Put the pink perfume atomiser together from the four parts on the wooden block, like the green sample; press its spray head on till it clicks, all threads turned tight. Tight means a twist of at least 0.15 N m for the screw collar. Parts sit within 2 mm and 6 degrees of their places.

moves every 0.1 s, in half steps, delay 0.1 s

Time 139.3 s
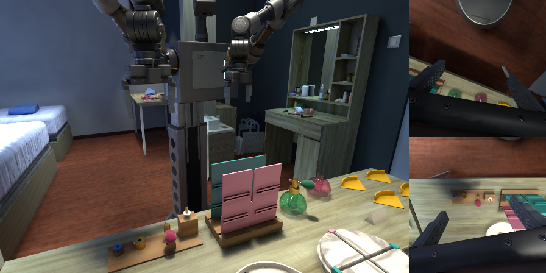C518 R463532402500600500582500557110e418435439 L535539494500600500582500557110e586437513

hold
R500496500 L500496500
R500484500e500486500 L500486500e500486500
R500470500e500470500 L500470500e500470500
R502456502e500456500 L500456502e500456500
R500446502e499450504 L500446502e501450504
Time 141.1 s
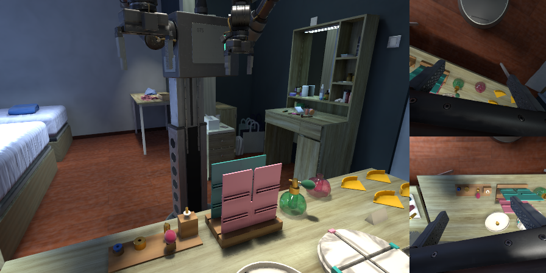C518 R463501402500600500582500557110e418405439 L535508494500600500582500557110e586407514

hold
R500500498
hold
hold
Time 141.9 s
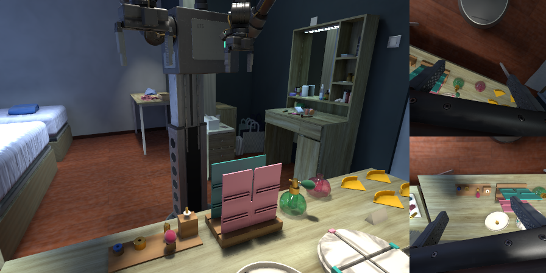C518 R464500402500600500582500557110e419403438 L536506494500600500582500557110e586405513

B545501532
R516504487 L515504489 B555502538
B559502540
B555502538
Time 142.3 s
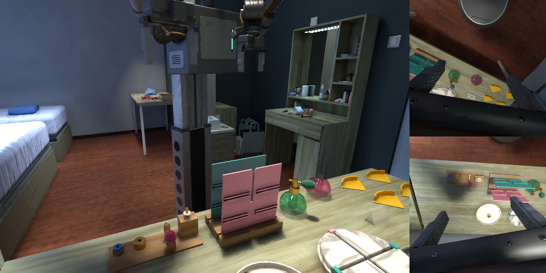C518 R491500384501600500576500565110e447403413 L554506483500600500576500565110e605405506

B545501531
B532501522
B516500512
R487496510 L488496508
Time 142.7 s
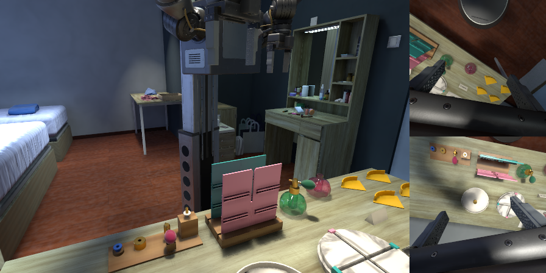C518 R517500370500600500570500571110e466403399 L572507474499600500571500571110e617405503

hold
R492498503
hold
hold
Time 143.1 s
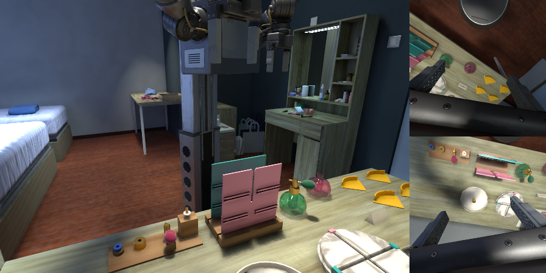C518 R515500372501600500570500571110e465403399 L569506475500600500571500571110e617405503

hold
hold
hold
hold
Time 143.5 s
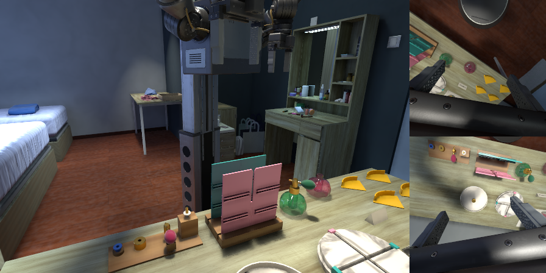C518 R517500371500600500570500571110e465403399 L571507474500600500570500571110e617405503

hold
R484526497495504496463e463532485 L506514496497488507500
R466552494490510492460e430556475 L510528491493476517500
R444578494490516487460 L515546485488460528500
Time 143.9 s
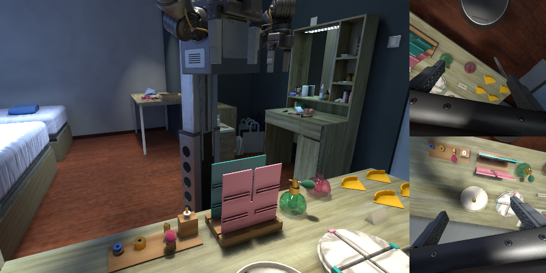C518 R514503371502600498572500570110e459408396 L571508475497600499567503574110e621408504

R434590492488516486460 L517558479483448534500
R429598494488514486460 L524572480481438540500
R432596496489512489460 L527574477480434543500
R432596497492508492500 L530578476479432545500e608640563
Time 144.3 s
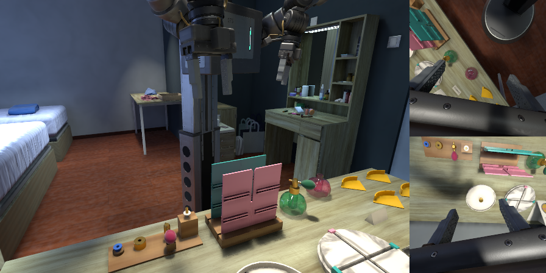C518 R501521369511599490578498562058e440425394 L575520470477596483533524591110e643429510

R430596497495504496500 L532580475479432545500e595652574
R425598497499500497500 L531582472479432545500e581666586
R425596497503494499500 L532582470479432545500e566678601
R425598499504488502500e449580518 L534586471479432545500e545688614
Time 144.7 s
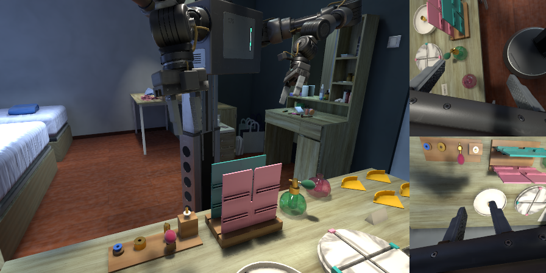C518 R487540369514598487580496560040e425446396 L581536465463581456479539590110e659461526

R426600501505482504500e470554514 L538588472479430545500e519694625
R426598501506478507500 L541590474479430545500e493690625
R426598501508472508500 L546592474478430547500e468680619
R423598498505466509500 L546594474477430545500e444668602
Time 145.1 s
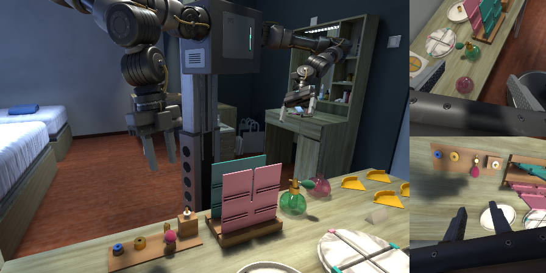C518 R474558369513599492573496569040e421454398 L587552460466565432435536567110e661488544

R423598498504460510500 L544594473478430543500e426654577
R421600497504454512500 L543596475478432543500e412642554
R423598498503450514500 L544596477477436540500e407626535
R425596497501458513500 L543596481481450531500e416598515
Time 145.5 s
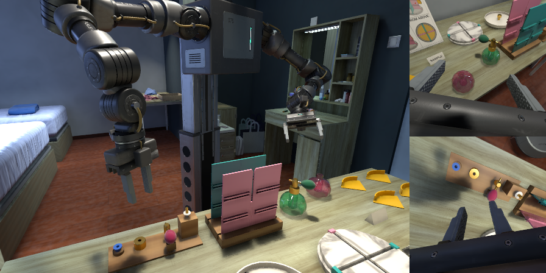C518 R457580368506600500549497587040e416476402 L597573455490545411403513518110e644524561

R430592497500470511500 L538596481487464521500e430572497
R442574498498484506500 L531578483494480510500
R458556497498492504500 L521560485496488505500
R477528497 L512530492
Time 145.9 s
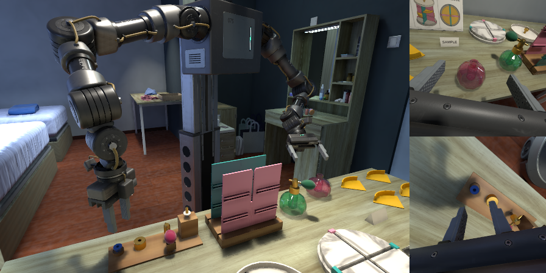C518 R445596368501600501532499595040e416487405 L603590452504538408400501497110e634534561

R492510499499498502500
L503500499
hold
R502498501
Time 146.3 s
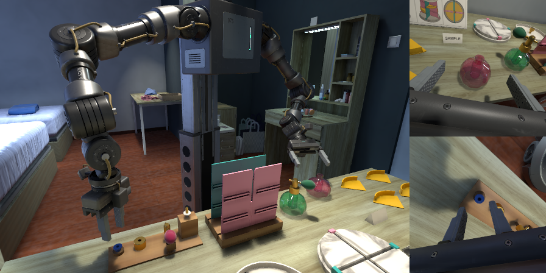C518 R442600368500600500530500595040e417490406 L605594451506537407400500494110e632536560

hold
hold
L498498499499500502500
hold
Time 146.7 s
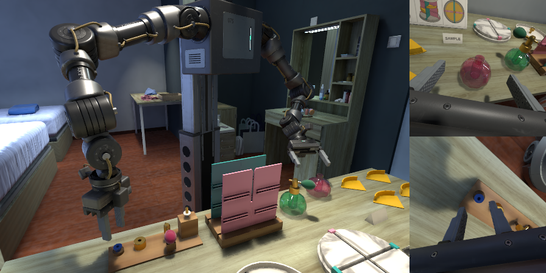C518 R442600368500600500530500595040e417489406 L605594451506537407400501494110e632536560

hold
hold
R502522501 L500516480
R501546503 L502532460
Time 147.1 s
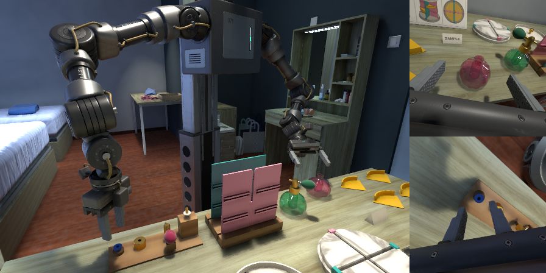C518 R442600368500600500530500595040e417489406 L605594451505537407400500494110e632536560

R502558505 L501542446
R502550501 L500544448501500498494
R504536502 L499546456
R502522501 L501542466500500500495
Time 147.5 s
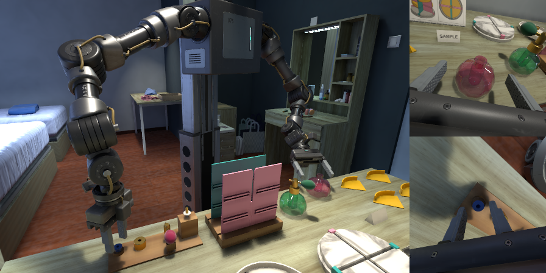C518 R442610368500600500530500595040e419499408 L605602441505537407400500495104e626539551

L503538473
R500502500 L501534477
R500500500 L501522487
hold
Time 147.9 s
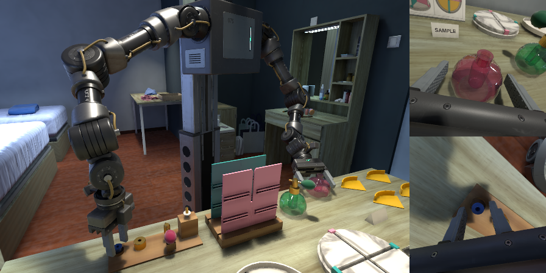C518 R442612368500600500530500595040e421501408 L605610435505537407400500494099e618543543

hold
R501498503500500500460 L499498502500500500460
L500500500500500500460
R500500500 L500500500500500500460
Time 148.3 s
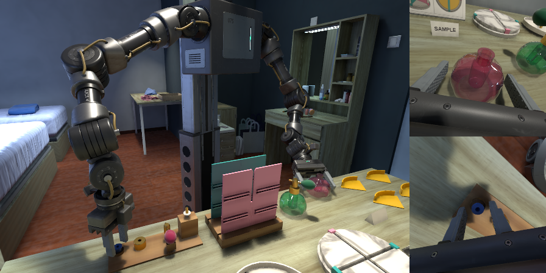C518 R443612368500600500530500595040e421501408 L605610435505537407400500494092e618543543

L500500500500500500460
L500500500500500500490
L500500500500500500490
L500500500500500500490
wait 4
R500480500
R504456502
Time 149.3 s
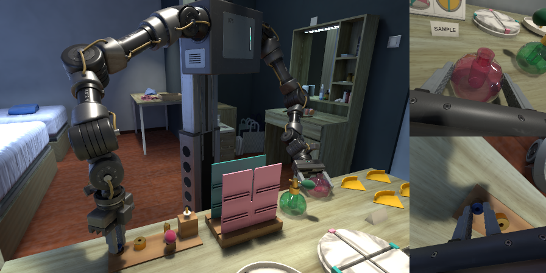C518 R443612368500600500530500595020e420501408 L605610435505537407400500494083e618543543

R515430506500498500500
R531418515500494500500
R555416523500488500500
R576422532501484498500
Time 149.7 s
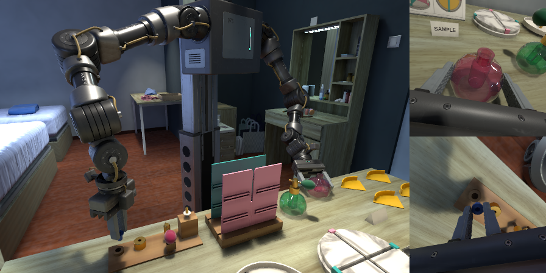C518 R445600369500600500529501596020e417490406 L605610435505537407400500494083e618543543

R589426537501482498500
R589426537503482499500
R590426538502482501500
R590426538502484501500e525516482
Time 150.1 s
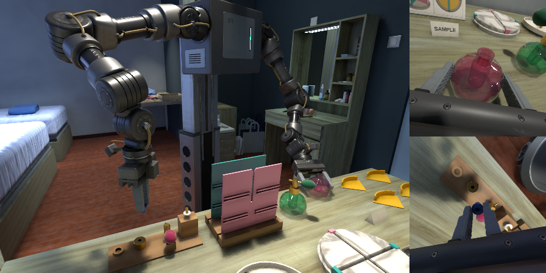C518 R461585376500600500518500598020e417482403 L605610435505537407400500494083e618543543

R590428538500484500500e534516475
R587430536501482498500e545512469
R572440530502484501500e545500465
R556454521502488501500e543482464
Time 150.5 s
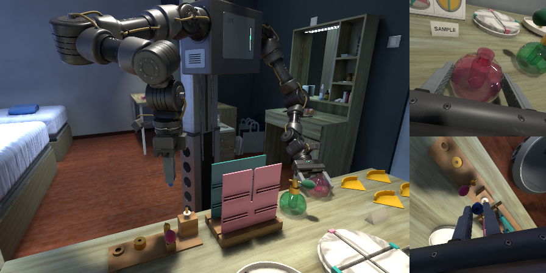C518 R479570384500600499506501600020e423485398 L605610435505537407400500494083e618543543

R547464518502492501500e539468464
R544464519500492500500e540466467
R547462522501490498500e546464467
R550462521500490500500e549464466
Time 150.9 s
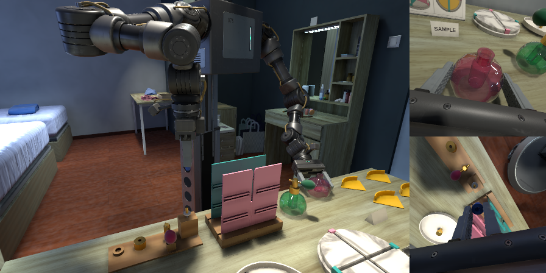C518 R490561389500600500498500600020e434478390 L605610435505537407400500494083e618543543

R552464522502490501500e553464466
R559468525502488501500e565466464
R581474534500484500500e591468458
R602482541500482500500e623474456
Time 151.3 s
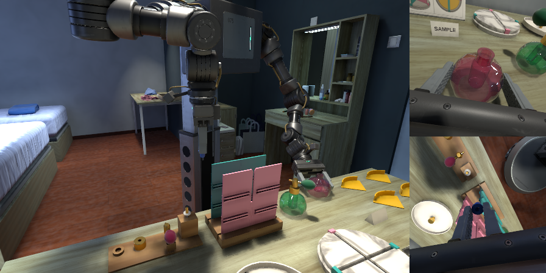C518 R501554394500600500490500599020e447472383 L605610435505537407400500494083e618543543

R612492547500478500500e640474461
R614498548500476500500e647464471
R612500549500476500500e653454482
R610502548500478500500e650452494
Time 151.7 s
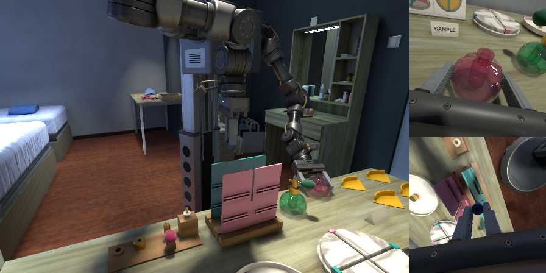C518 R523553403500600500475500597020e477465376 L605610435505537407400500494083e618543543

R611506546501478498500e645468511
R611512546501478498500e631492518
R608524548501480498500e624514526
R606534547500480500500
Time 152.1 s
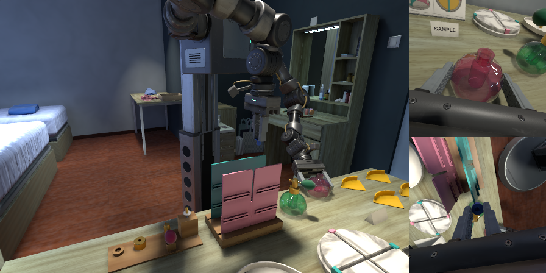C518 R545554412500600500461500592020e505462380 L605610435505537407400500494083e618543543

R605544544500480500500
R602550545500478500500
R601552544501480498500
R599552544501480498500
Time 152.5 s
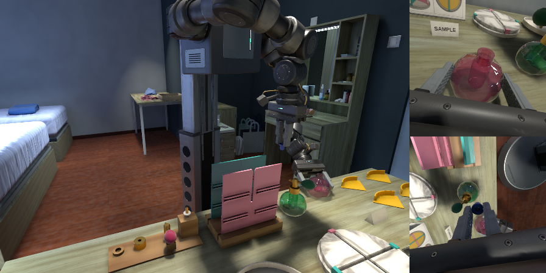C518 R566563421499600500448499585020e526469389 L605610435505537407400500494083e618543543

R598554541501480498500e590538564
R600556542499480497500
R601554543499480497500
R597554543499480497500
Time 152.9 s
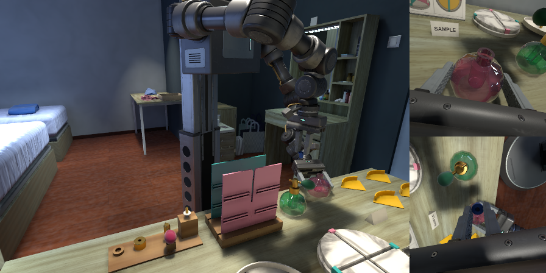C518 R584573428499600500438499578020e540475399 L605610435505537407400500494083e618542543

R593554541500480500500
R577554533500484500500
R550552521499490497500
R523544507499496497500
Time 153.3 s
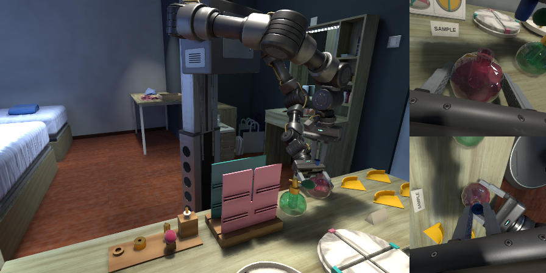C518 R602584437499600501428499570020e554483416 L605610435505537407400500494083e618542543

R506526500
hold
R499500497
hold
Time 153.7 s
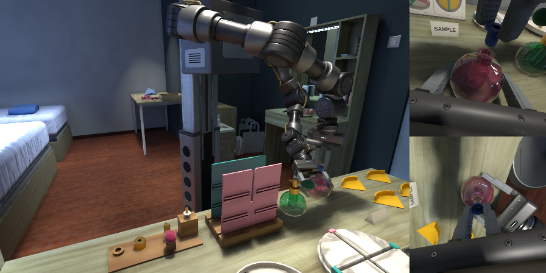C518 R605590438500600500427500568020e556488421 L605610435505537407400500494083e618542543

hold
R500508500
R502520501
R502528501
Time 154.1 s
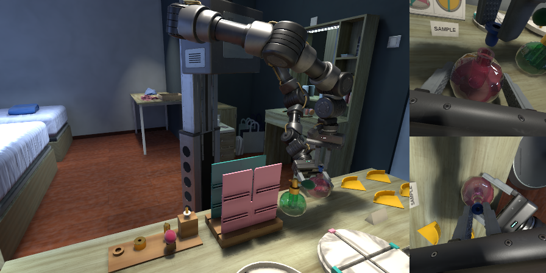C518 R605590438500600500427500568020e556488421 L605610435505537407400500494083e618542543

R501526503
R500524500
R500526500
R498530499
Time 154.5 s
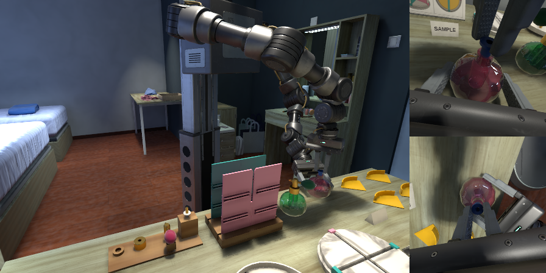C518 R605594438500600500427500568020e557491424 L605610435505537407400500494083e618542543

R500534500
R500532500
hold
hold
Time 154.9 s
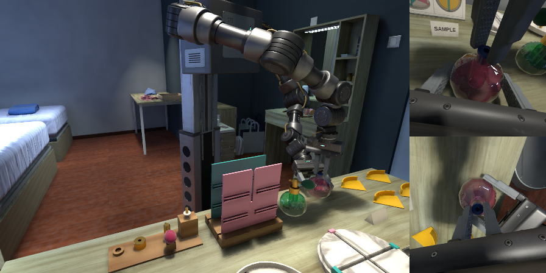C518 R605597438500600500427500568020e557493425 L605610435505537407400500494083e618542543

R498510499
R498502499500500500514
R500500500
hold
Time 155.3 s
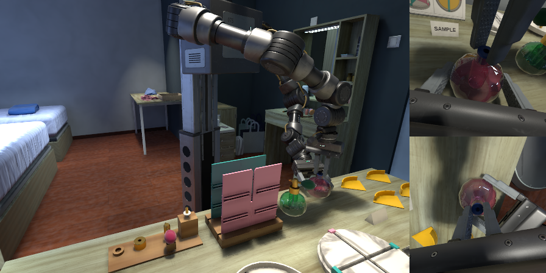C518 R605597438500600500427500568020e557493424 L605610435505537407400500494083e618542543

hold
R498494499
R494470498
R486446492
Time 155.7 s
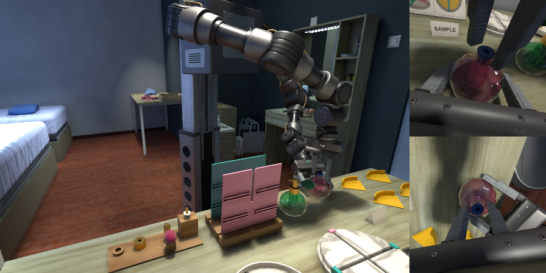C518 R605597438500600500427500568034e556493424 L605610435505537407400500494083e618542543

R457434480500498500500
R426438469500496500496
R407442459500494500500e434452405
R401444456502494501495e429450411
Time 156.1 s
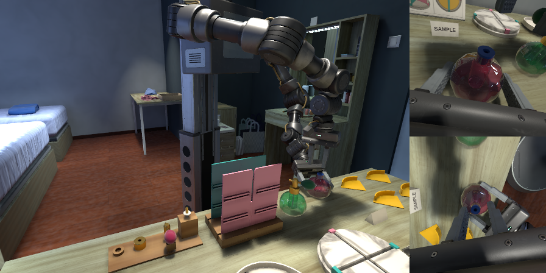C518 R595584434501600499426501567030e547482407 L605610435505537407400500494083e618542543

R399446456501494503500
R399446456501494503500
R401448456500494500500
R399448456500494500497
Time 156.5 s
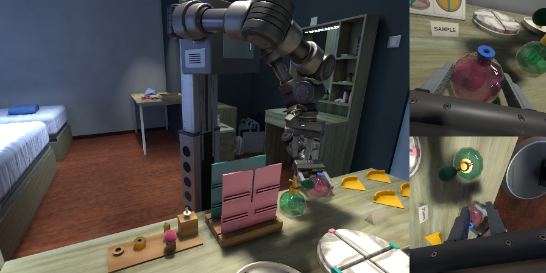C518 R578574426500600500423500564029e535476395 L605610435505537407400500494083e618543543

R399448456501494503500e410454447
R401448456501494503500e404450451
R399452456501494503500e399456457
R397458457499494502500e388462462
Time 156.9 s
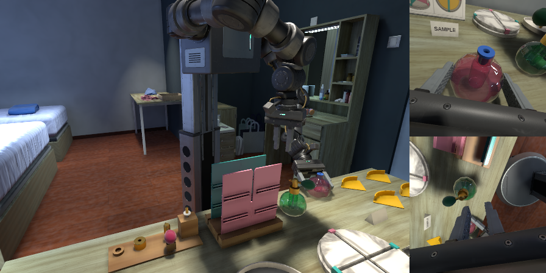C518 R556562416501600500420500561026e511465382 L605610435505537407400500494083e618543543

R396468454500494500500e382474470
R394482453500494500497e377484477
R390492452501494503497e374492484
R391496454501494503500e370494493 Le500494496
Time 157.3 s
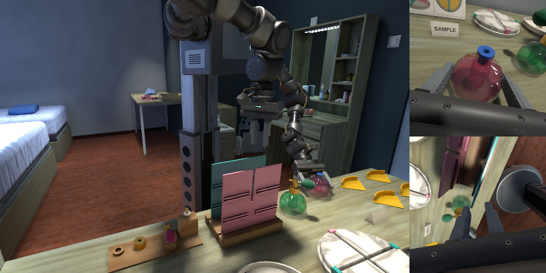C518 R535557407501600500418501557023e486460377 L605610435505537407400500494083e618542543

R389500454500494500500e364500504
R389500454500494500500
R392496452500492500500
R392504452499492502500
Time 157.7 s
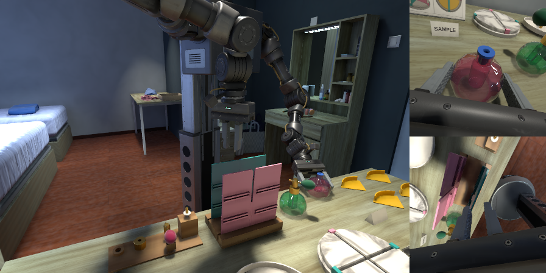C518 R513556397500600500416500553023e458461379 L605610435505537407400500494083e619542543

R405528458499494502500
R418558463
R437586474500498500500
R452602480500498500500
